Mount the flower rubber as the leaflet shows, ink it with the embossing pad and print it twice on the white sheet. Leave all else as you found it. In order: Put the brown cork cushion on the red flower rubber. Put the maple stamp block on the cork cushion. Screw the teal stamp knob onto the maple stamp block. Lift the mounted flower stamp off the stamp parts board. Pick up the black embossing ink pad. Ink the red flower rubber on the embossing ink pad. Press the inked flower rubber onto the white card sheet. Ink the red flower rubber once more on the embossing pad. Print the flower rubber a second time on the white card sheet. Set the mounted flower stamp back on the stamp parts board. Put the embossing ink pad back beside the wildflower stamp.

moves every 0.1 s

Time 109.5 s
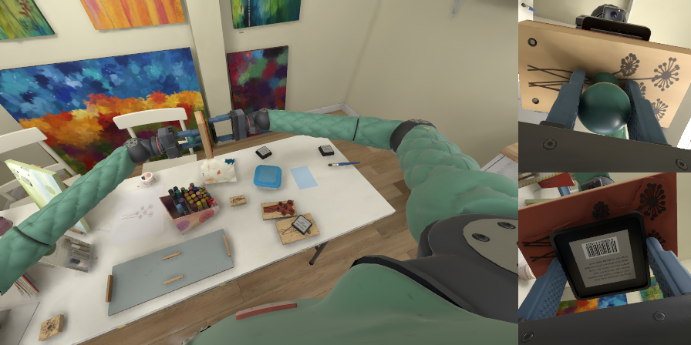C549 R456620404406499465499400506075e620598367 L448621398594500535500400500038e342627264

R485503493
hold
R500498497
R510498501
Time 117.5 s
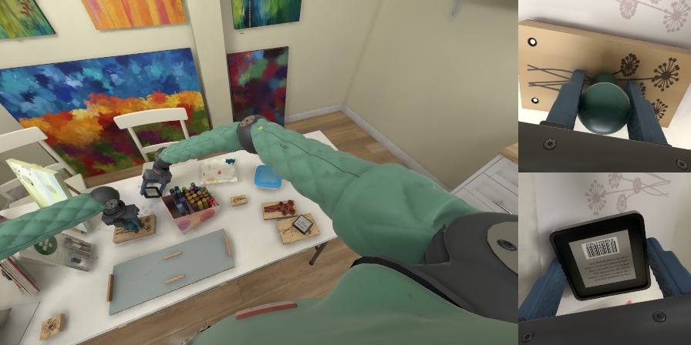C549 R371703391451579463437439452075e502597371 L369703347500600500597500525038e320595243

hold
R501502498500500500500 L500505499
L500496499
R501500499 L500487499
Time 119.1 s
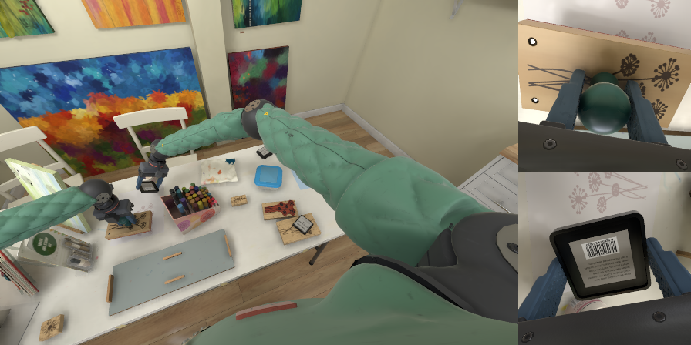C549 R373689389453580462439440449075e507585376 L370690344500600500598500518038e318588238

R514446497503486496500e494465505 L509480478500519500500
R516444497504485496500 L509481478500520500500
R523448496504484496500 L509482478499520500500
R531453495505483496500 L510483477499519500500
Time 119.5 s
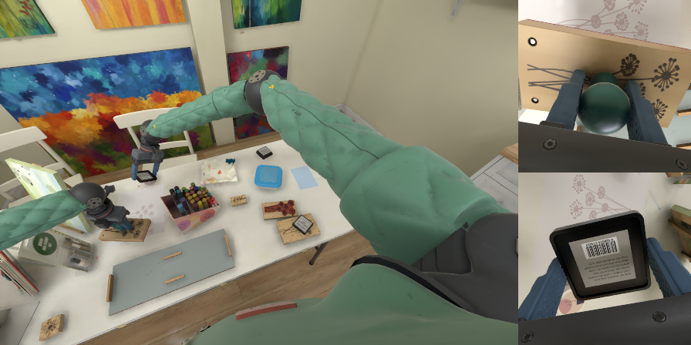C549 R379668388466584458448446434075e511567382 L373683336500600500599500490038e316583232

R542463494505482496500 L511485476500520500500
R550474493505482496500 L511487476500520500500e497491490
R556485493505482496500 L511490475500520500500
R557493492505484497500 L511493475500519500500
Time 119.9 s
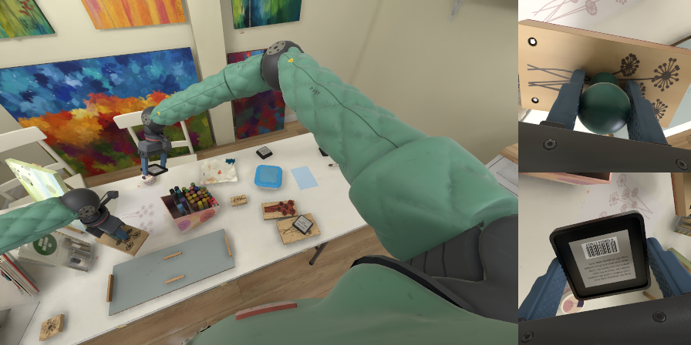C549 R398657386480589459464454419075e522553386 L377678326500600501592500462038e314579225

R559499492505485497500e526488507 L510498473499519500500
R558499492505485498500e526488506 L510500474499519500500
R559500492505485498500e528488505 L510502474500520500500
R558501492505485498500e529491504 L511506474500520500500
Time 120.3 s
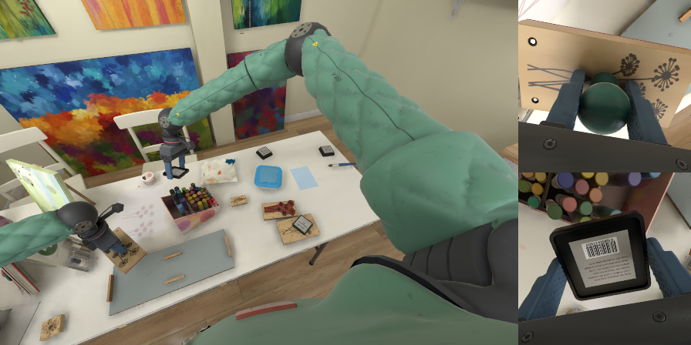C549 R421657383491592463481462409075e537544389 L381679315500600500578500437038e313578219

R558499493505485498500e528489503 L510507476500519500500
R559500494505485499500e530487502 L510511477500519500500
R557501493505485499500e529489501 L510513477500519500500
R557503493505485499500 L510514478500519500500
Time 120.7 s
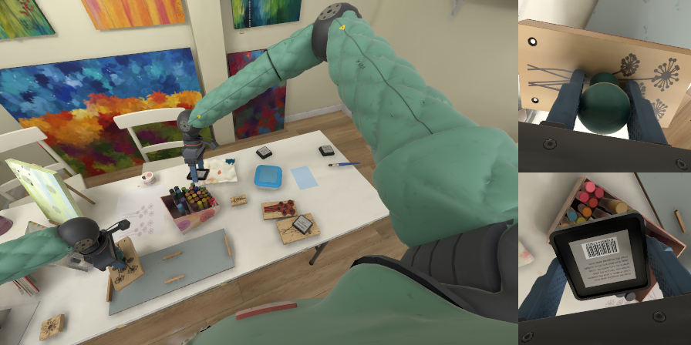C549 R444657380499595469500469405075e552536390 L384684306500600500557500418038e313578214

R558506493506485500500e538503501 L509514478500519500500
R557509493506485500500e543513501 L508514480500518500500
R557512493505484500500e543516500 L507514484499514500500
R554514494505485501500e544522498 L505514489500509501500
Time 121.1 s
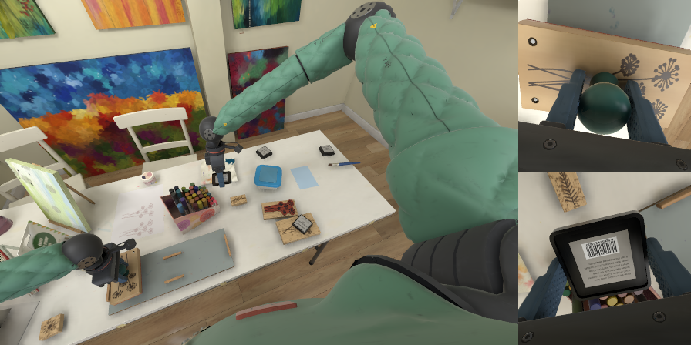C549 R468661378505597478522477405075e571537390 L387690298500600500535500406038e313580212

R552518494505485502500e545524497 L503514494500505501500e501506508
R551521494505485502500e547532495 L502515496500502500500e502506510
R550523494506485502500e545531492 L501513499500501500500
R550527494505485502500e548537489 L501513499e502508508
